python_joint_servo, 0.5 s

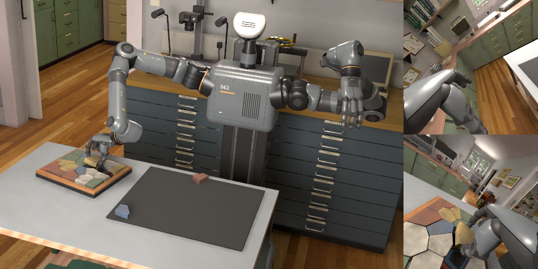R joints 95 89 -118 105 -118 97 -36, 434 -493 68, 1 -31 -95, -29 -91 29, 25, tips 17 17 124, 26 71 125, 6 45 63, -14 42 56. L joints -14 84 64 134 91 -108 48, 370 401 384, 0 0 -100, -96 -29 0, 96, tips 17 13 122, 29 -106 123, 6 -107 125, -18 -107 121. Torso joints 605. Base. Camera 1947 373 990, -87 -25 -42, -30 95 6
right.servo_j([1.658, 1.547, -2.051, 1.829, -2.057, 1.702, -0.623])
right.gripper.move(0.025)
right.move_thumb(0.017, 0.017, 0.124)
right.move_index(0.026, 0.071, 0.125)
right.move_middle(0.006, 0.045, 0.063)
right.move_ring(-0.014, 0.042, 0.056)
left.servo_j([-0.239, 1.462, 1.117, 2.335, 1.593, -1.882, 0.845])
left.gripper.move(0.096)
left.move_thumb(0.017, 0.013, 0.122)
left.move_index(0.029, -0.106, 0.123)
left.move_middle(0.006, -0.107, 0.125)
left.move_ring(-0.018, -0.107, 0.121)
torso.move(0.605)
base.move(0.000, 0.000, 0.000)

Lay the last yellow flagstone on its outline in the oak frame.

right.servo_j([1.640, 1.541, -2.050, 1.812, -2.045, 1.685, -0.611])
right.gripper.move(0.009)
right.move_thumb(0.018, 0.025, 0.123)
right.move_index(0.025, 0.063, 0.123)
right.move_ring(-0.013, 0.043, 0.056)
